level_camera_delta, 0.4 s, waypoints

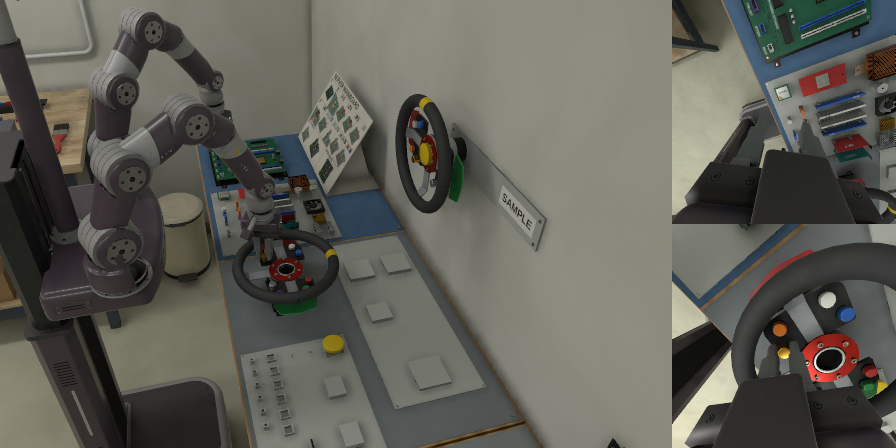R -171 980 1137, 0 100 1, 99 0 -12, 17. L -349 888 1535, 1 100 0, 97 -1 -24, 46. Base. Camera 1951, 1 61 79, 100 -2 0

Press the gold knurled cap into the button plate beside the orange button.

R500512499500500500483 L499500500500500500500 B500500500
